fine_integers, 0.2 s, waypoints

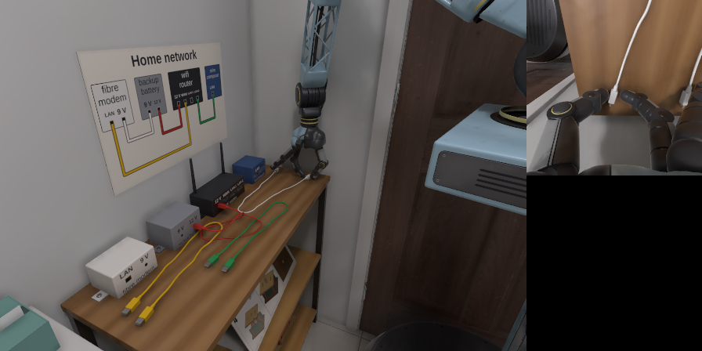R 631 -89 23, -2 0 -100, 97 23 -2, 18, tips 0 -22 176, 30 125 157, 0 20 178, -30 125 157. Camera 55 731 483, 63 -65 -43, -72 -69 -2
63106,-8870,2332,-19435,-24520,156,1795,0,-2151,17575,3034,12494,15681,0,1974,17772,-3034,12491,15684

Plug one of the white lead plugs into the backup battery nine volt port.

63050,-8909,2190,-19364,-24601,111,1151,0,-1874,17555,3034,12649,15550,0,1553,17754,-3034,12486,15693
